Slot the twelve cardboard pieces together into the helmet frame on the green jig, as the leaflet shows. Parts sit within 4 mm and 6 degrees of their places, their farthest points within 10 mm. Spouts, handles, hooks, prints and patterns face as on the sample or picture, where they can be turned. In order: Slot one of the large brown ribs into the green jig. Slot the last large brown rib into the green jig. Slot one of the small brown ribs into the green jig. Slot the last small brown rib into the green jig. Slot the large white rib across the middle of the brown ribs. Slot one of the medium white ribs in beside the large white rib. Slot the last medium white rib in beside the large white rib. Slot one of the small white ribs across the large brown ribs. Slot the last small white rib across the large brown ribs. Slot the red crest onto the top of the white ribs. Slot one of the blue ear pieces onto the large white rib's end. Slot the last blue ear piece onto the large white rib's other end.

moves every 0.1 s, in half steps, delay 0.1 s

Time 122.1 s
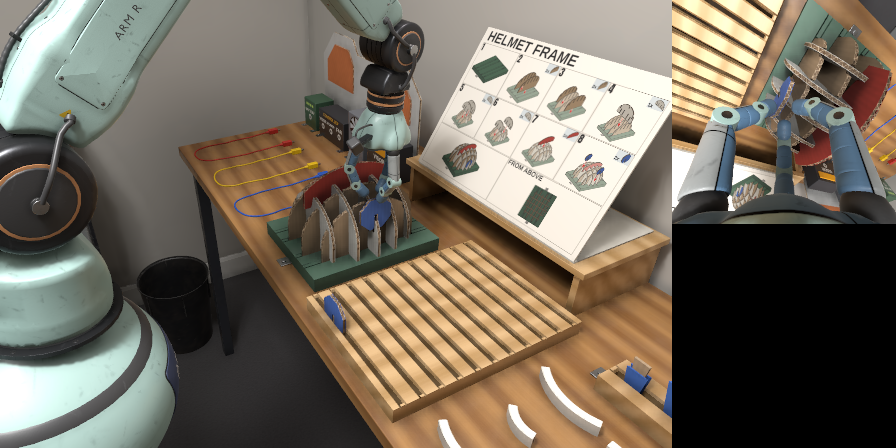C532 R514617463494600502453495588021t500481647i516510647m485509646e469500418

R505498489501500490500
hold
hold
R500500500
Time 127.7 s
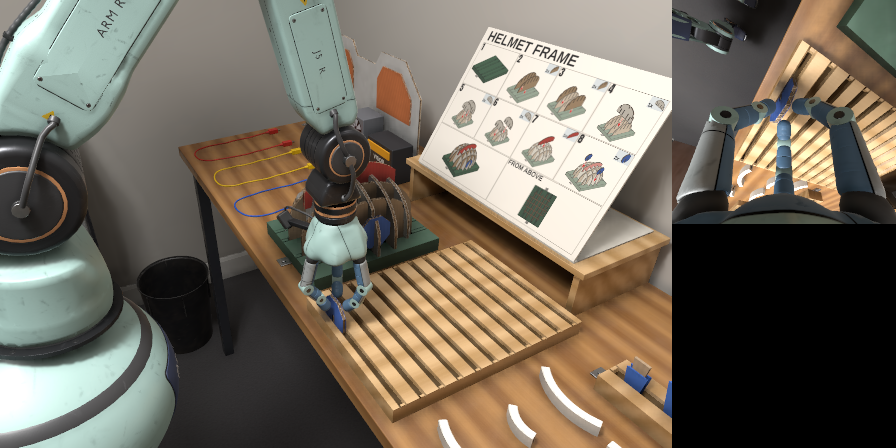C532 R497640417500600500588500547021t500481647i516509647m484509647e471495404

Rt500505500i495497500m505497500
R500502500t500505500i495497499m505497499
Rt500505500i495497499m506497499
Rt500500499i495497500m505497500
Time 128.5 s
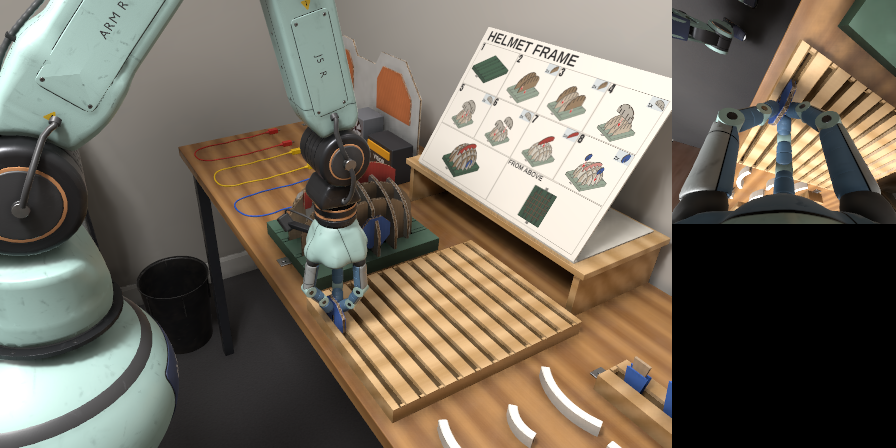C532 R497641417500600500588500547007t500485647i507505647m491505647e472496404

R497456503500502500500t500522487i476486480m527484480
R494446509499508502500t500528481i470482471m532481471
R487434528500520500500t500526483
R478428546500532500500i471483473
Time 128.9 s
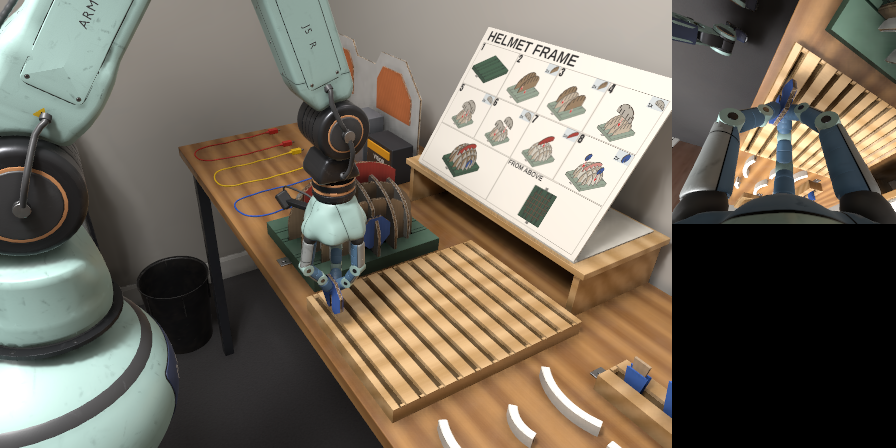C532 R496630419500600501590500543000t500488646i505504645m495504645e465490401

R470430558500538500500t500525484
R470436567500542500500
R476440574500546500500
R482446578499548502500
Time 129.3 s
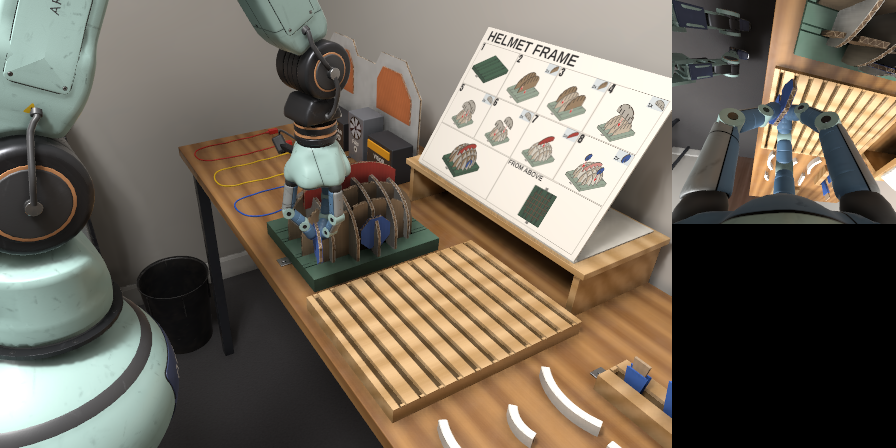C532 R490615432501600500599499515000t500488646i505504645m495504645e451483400

R489452582501548502500
R492456585502546501500
R496460586502546501500
R500462589502548501500
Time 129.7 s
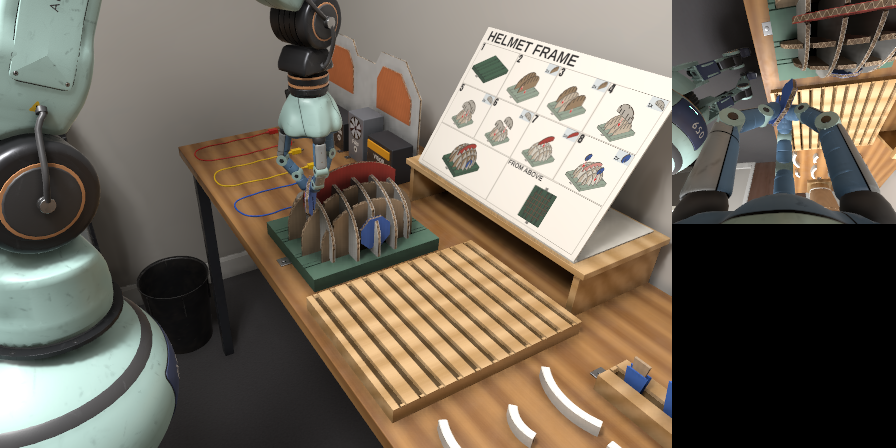C532 R488604450500600500598500479000t500488646i505504645m495504645e446482402

R503468590500546500500
R506472595500546500500
R509480593502546501500
R511486594502548501500
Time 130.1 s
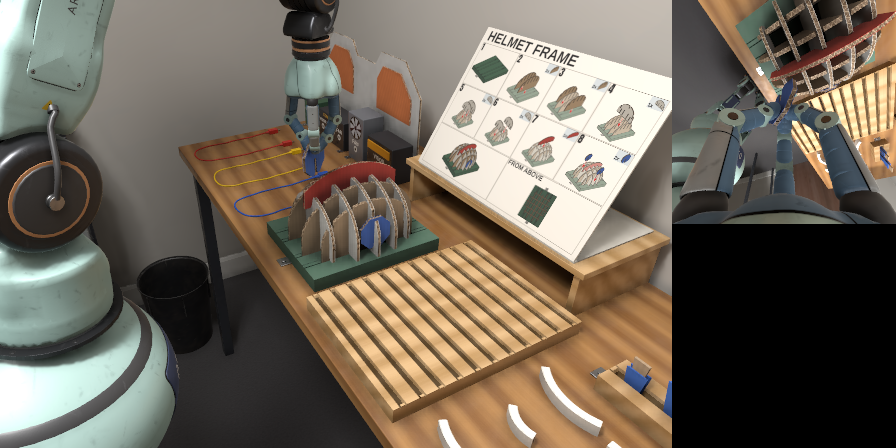C532 R488598470499600500585501447000t500488646i505504645m495504645e448485410

R513496592502546501500
R515508593502546499500
R515528585502542499500
R514544572500534500500
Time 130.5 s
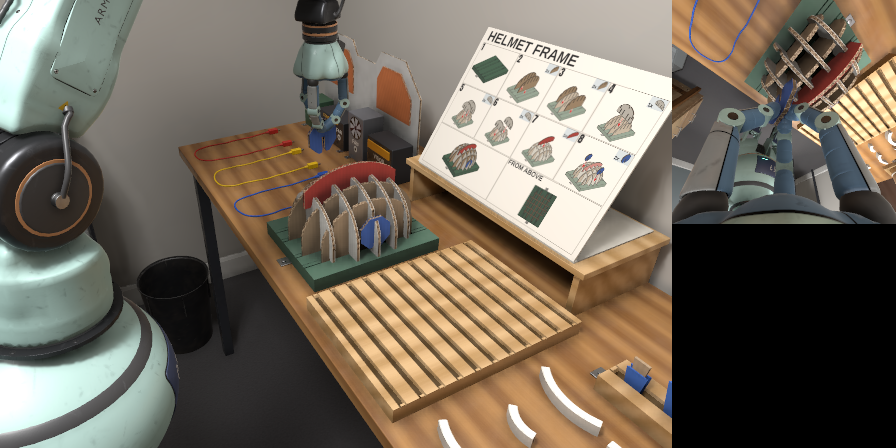C532 R491598491499600501561501421000t500488646i505504645m495504645e452493423

R512552551500524500500
R507552529502514499500
R503540511
R499530502
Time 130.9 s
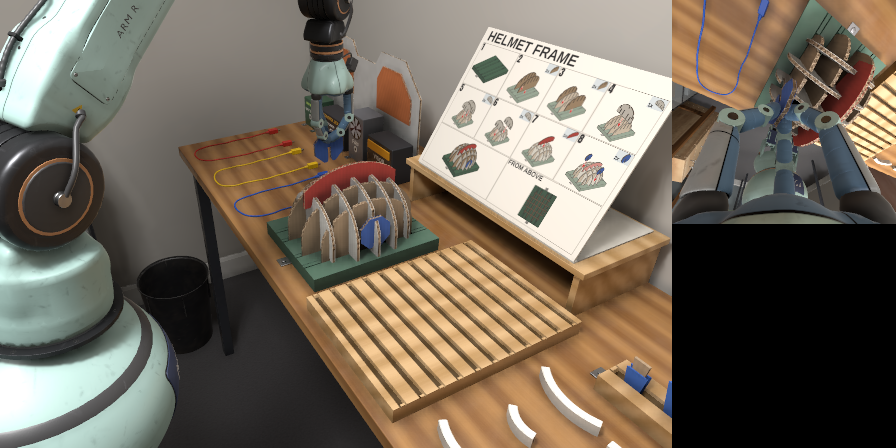C532 R493609501499600501548501412000t500488646i505504645m495504645e457503433

R500518500
hold
hold
hold
R501502496495502503500
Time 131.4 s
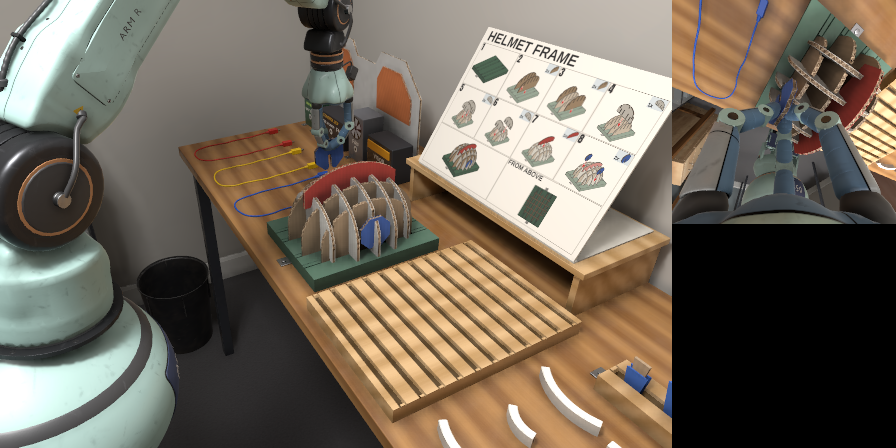C532 R493612501499600501548501412000t500488646i505504645m495504645e458505435

R503506495490502506500
R503508497491502504500
R500508500
R500512500
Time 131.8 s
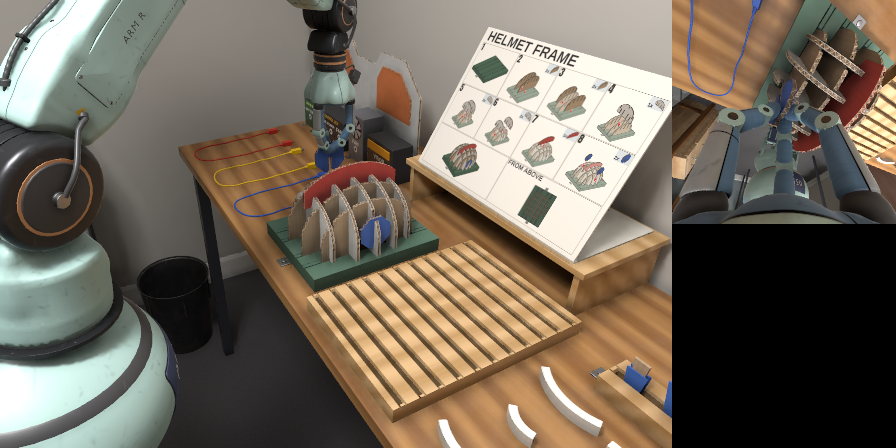C532 R494613500497600496547498412000t500488646i505504645m495504645e459507436

R500516500
R500522500
R500526500
R500526500
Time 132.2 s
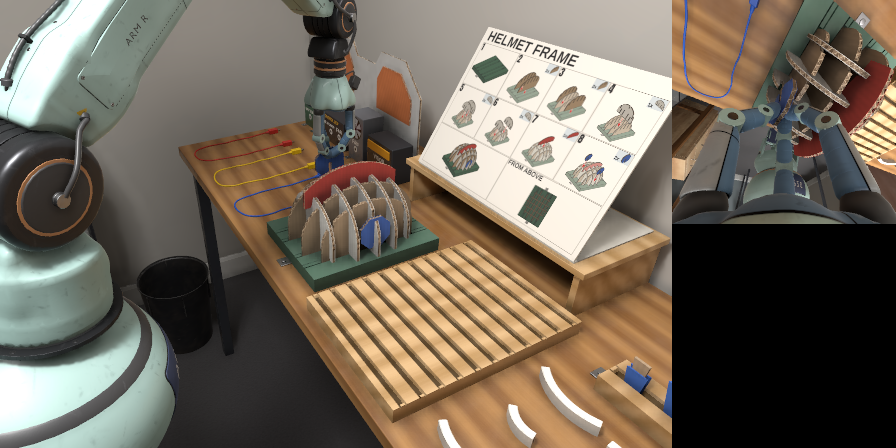C532 R493616500497600496547498412000t500488646i505504645m495504645e459509438

R500524500
R500522500
R500518500
hold
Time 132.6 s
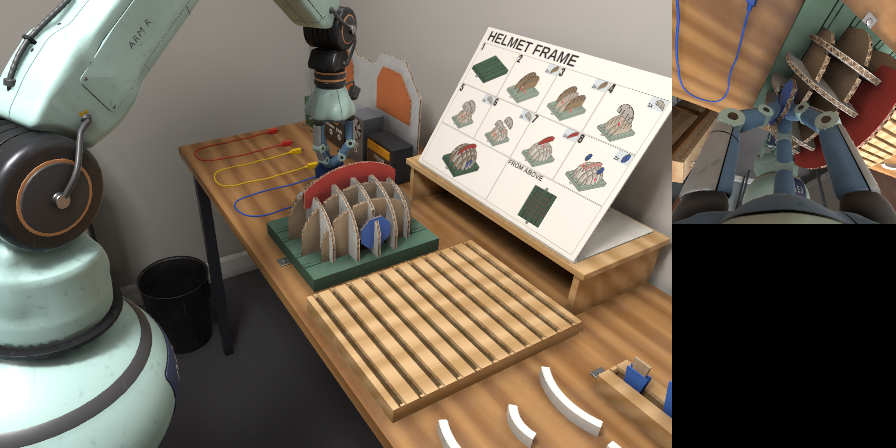C532 R493621500497600496546498411000t500488646i505504645m495504645e460511439

hold
hold
R500502500499500502500t500513493i484490489m517490488
Rt500501500i499500500m501500500
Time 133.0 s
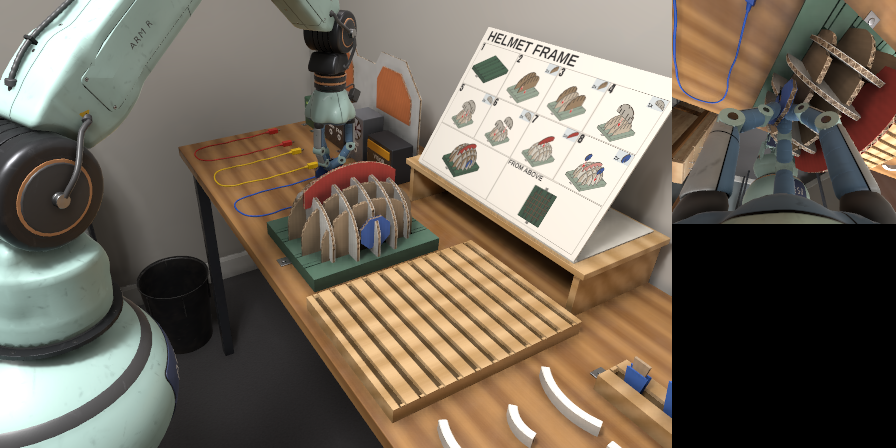C532 R493622500497600496547498411000t500488646i505504645m495504645e460511439

Rt500498500i502501500m498501500
Rt500496500i503502500m497502500
Rt500494500i507504500m492504500
R500502500t500493500i508503500m492504500
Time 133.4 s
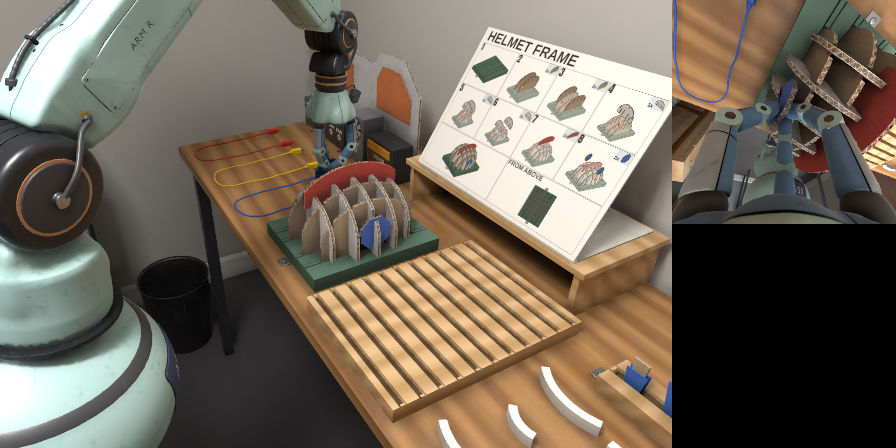C532 R493622500496600496547498411007t500484646i508506646m492506646e461512439

Rt500497501i508503501m492503501
Rt500501500i505502501
R500496500
R501488498
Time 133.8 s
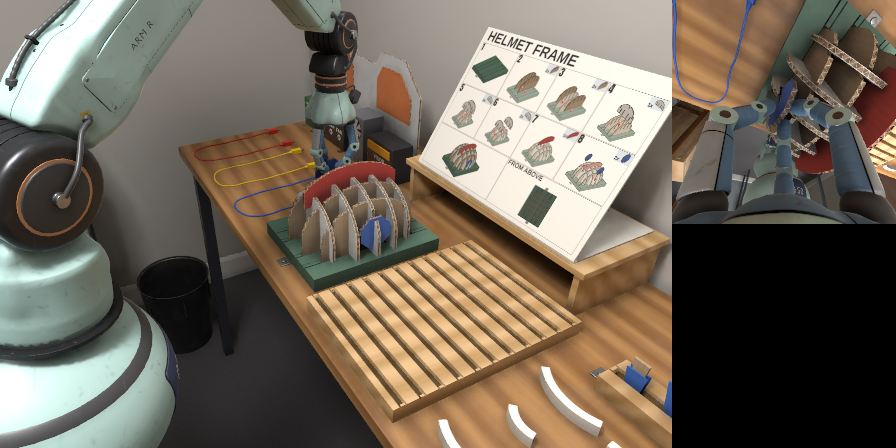C532 R493622500496600496547498411020t500481646i515509646m484509647e461512440

R501482498
R500476500
R499476504502500499500
R496482507507500498500
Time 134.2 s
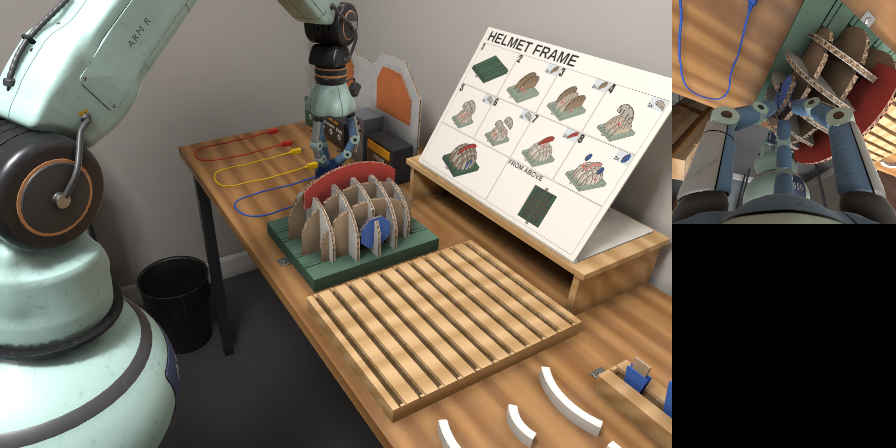C532 R494618500496600496547498411020t500482646i516509646m484509647e460510438

R491490510507498498500
R491496512507498498500
R493500511507500498500
hold
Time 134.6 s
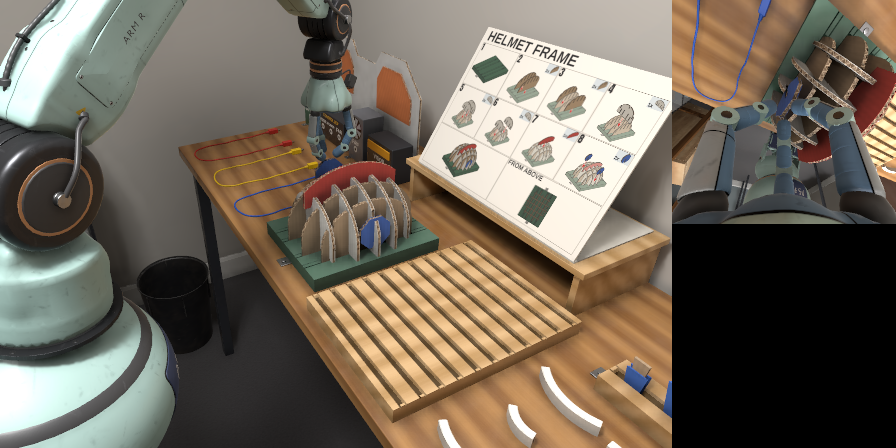C532 R492616502498600502547502412020t500482646i516509646m484509647e458507437

hold
hold
Rt500502499i497498498m504498498
R501502498t500510495i486492492m515492492
R501504498t500503499i495497498m506497498
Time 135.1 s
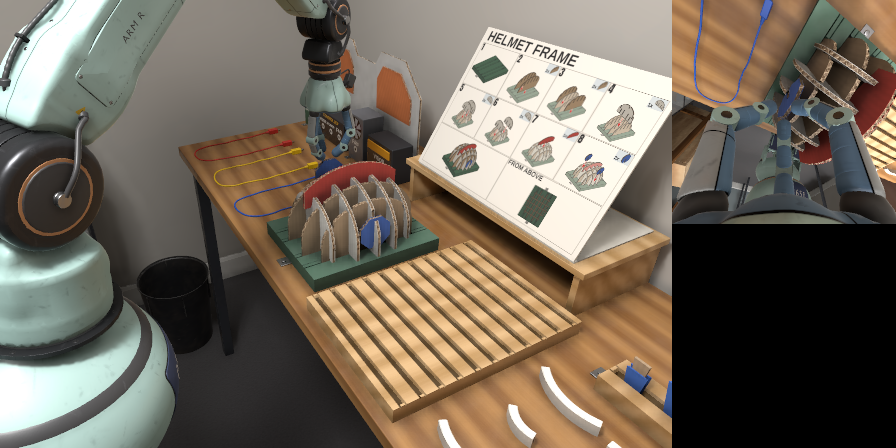C532 R492616502499600502547503412013t500484645i513507645m488507645e458507437

R502504501t500511495i486492492m514492491
R500504500t500497503i505503504m494503504
R500504500t500503499i496498499m504497498
R500508500t500493504i507505505m493505505
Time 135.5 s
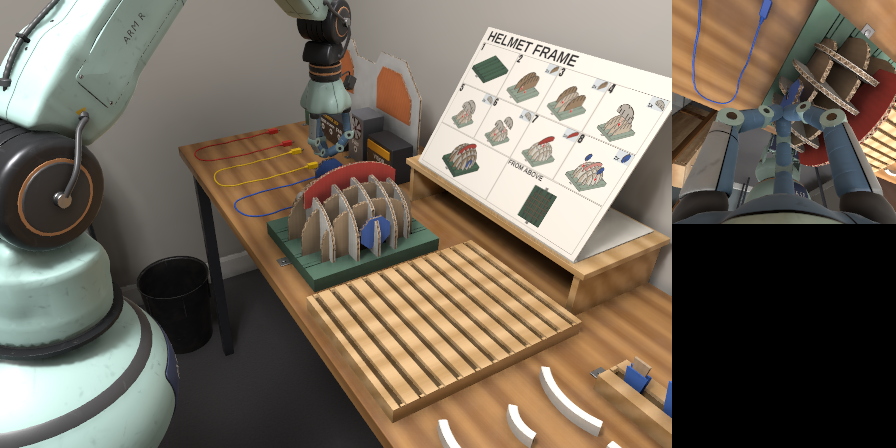C532 R492617502499600502547503412003t500489644i508504643m492504643e458507437

R499514502t500503499i495497498m505498498
R499518502t500496502i505503503m494504503
R500524500i506503503m494503503
R500528500t500497502i508504504m492505504
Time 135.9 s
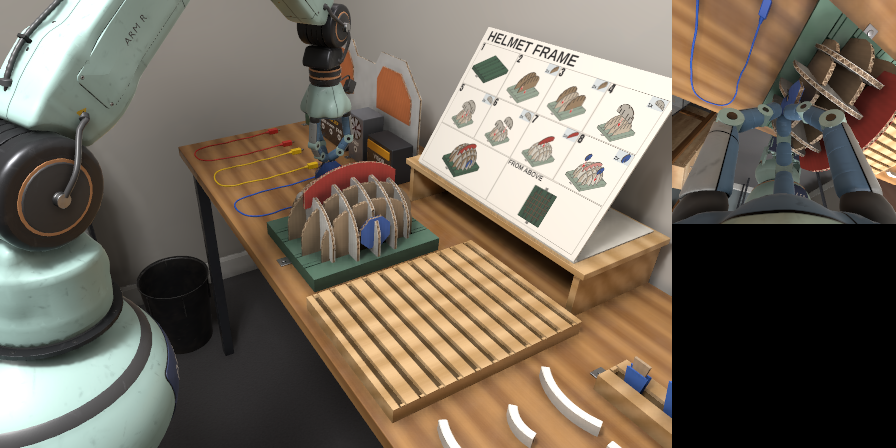C532 R492620503499600502547503412006t500486645i508505644m491505644e459509438

R500528500i508504504m492504504
R499528498i507504504m493504504
R499528498i506503503m494503503
R500524500
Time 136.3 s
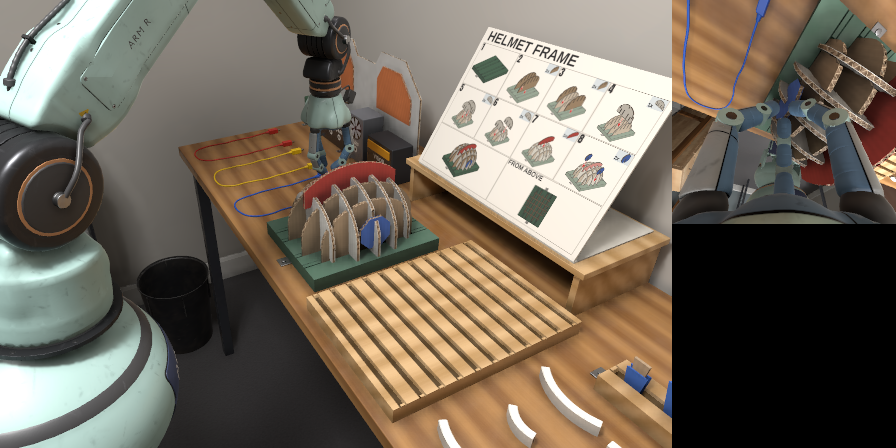C532 R492625502499600502547503412014t500485647i513507647m487508647e460510439

R500520500m498501501
Rm502499499
R500508500m504498498
Ri502503501
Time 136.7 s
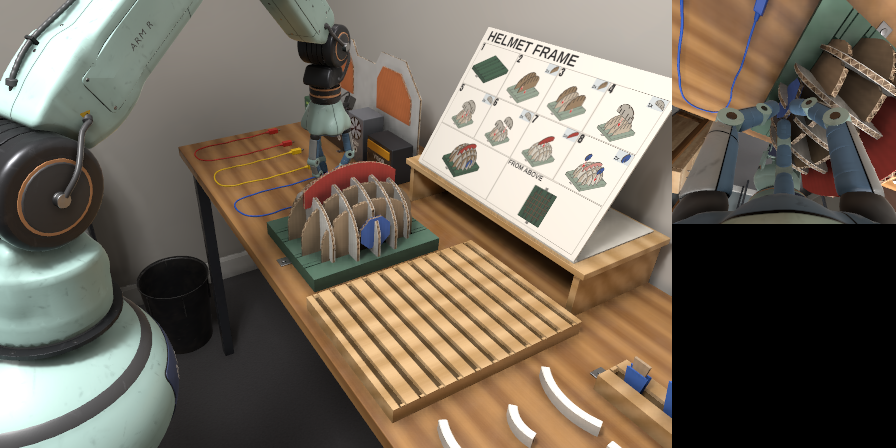C532 R492627502499600502547503412017t500485647i515507647m485509648e460512440

hold
R500502500t500494500i507506501m496502500
R500492500t500488500i514510501m489506500
R500476500i515510500
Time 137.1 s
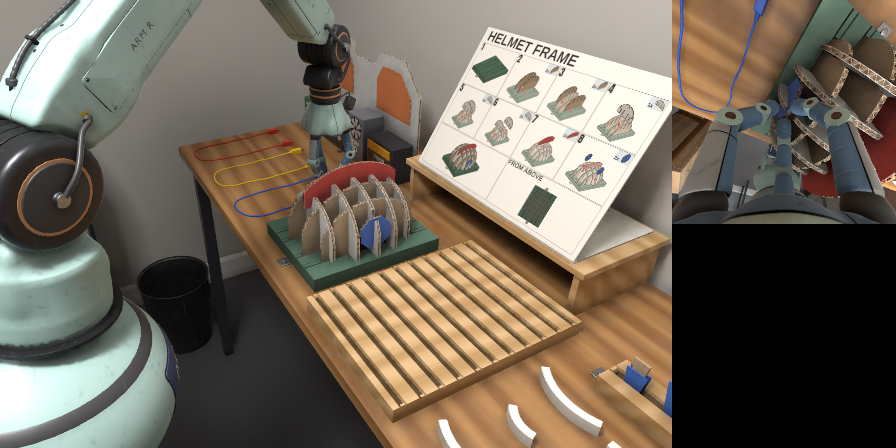C532 R492627502499600502547503412025t500480647i519512648m483510647e460512440

R501460498i507504499m493504500
R501450496i499499499
R501438490
R500424484
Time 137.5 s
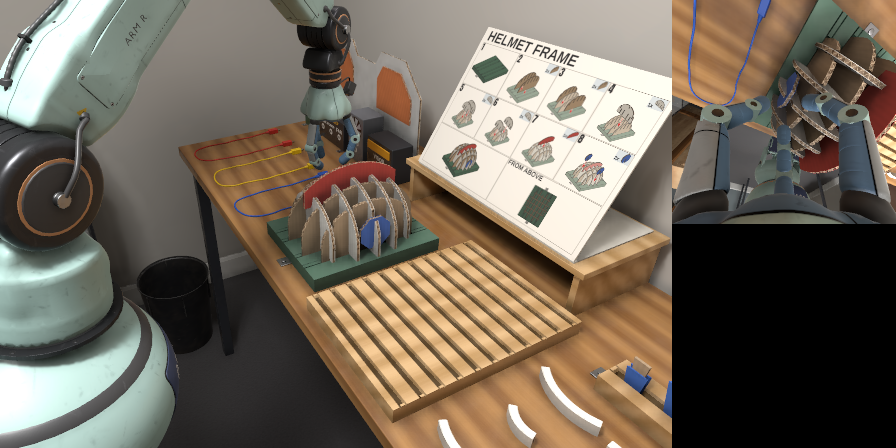C532 R492616501499600503547503412039t500473647i525515647m476513647e458506436

R500416469
R499418458i499499500
R500426454
R501436451
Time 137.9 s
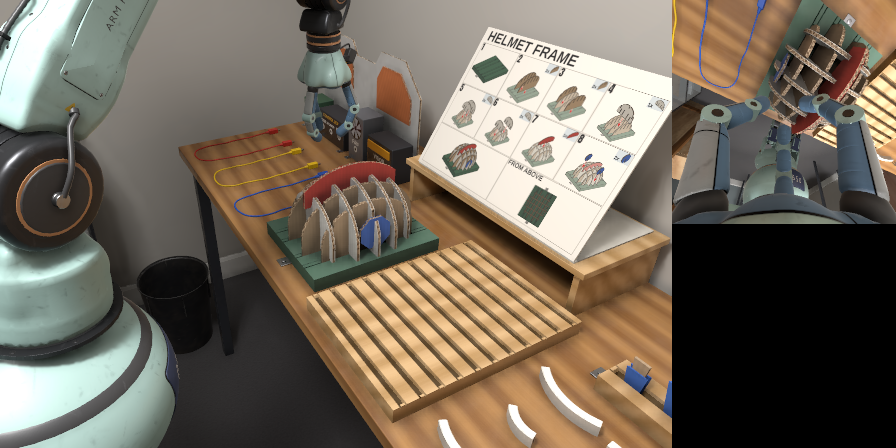C532 R492600494499600503547503412038t500473647i524514647m476513647e455498428

R501452457
R501464465
R501476473
R499484479
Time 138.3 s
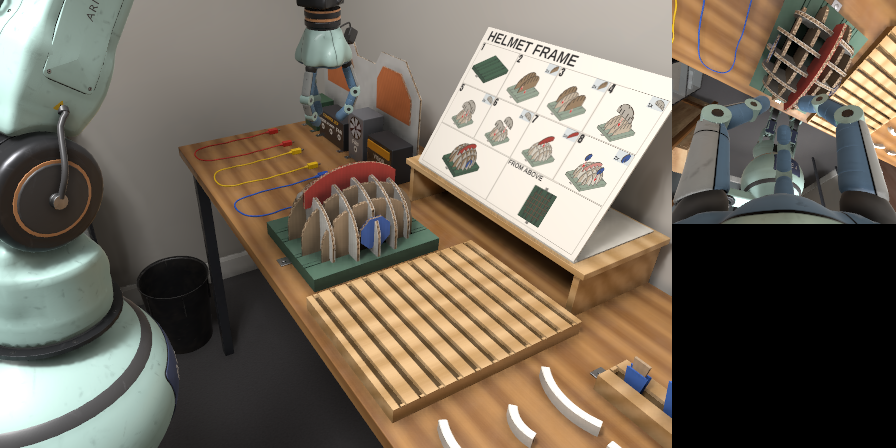C532 R492590486499600503547503412038t500473647i523514647m476513647e451490419

R501492490
hold
hold
hold
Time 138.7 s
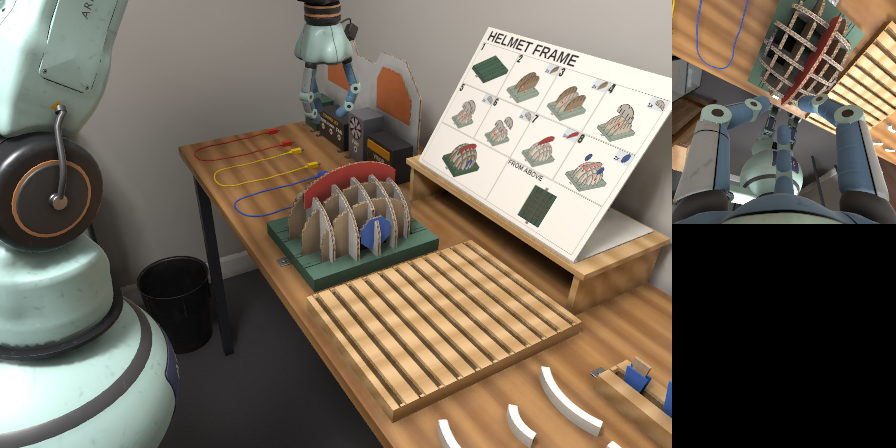C532 R492589484499600503547503412038t500473647i523514647m476513647e450489416

hold
hold
hold
hold
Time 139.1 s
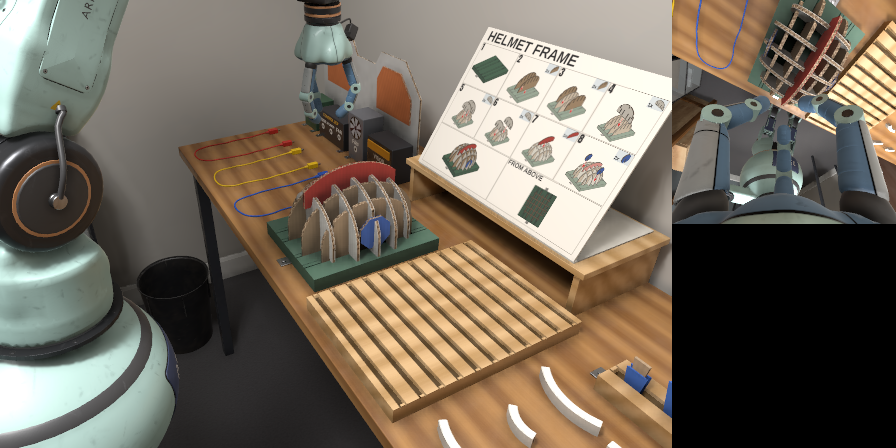C532 R492589484499600503547503412038t500473647i523514647m476513647e450489417

hold
hold
hold
hold
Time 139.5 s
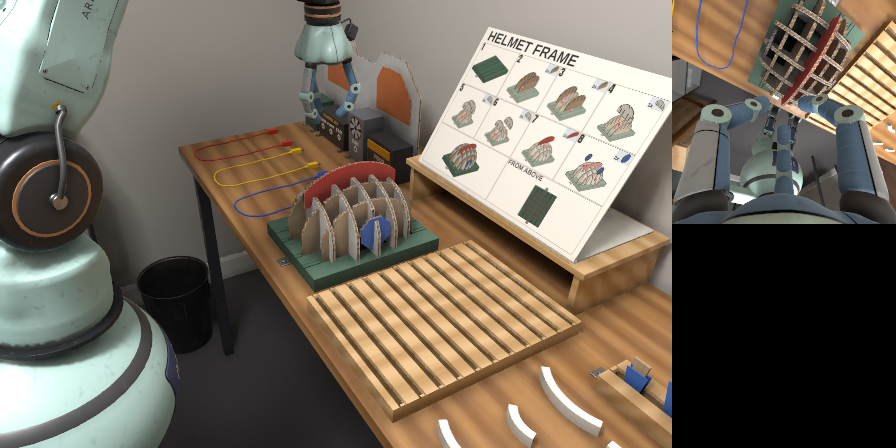C532 R492589484499600503547503412038t500473647i523514647m476513647e450489417

done
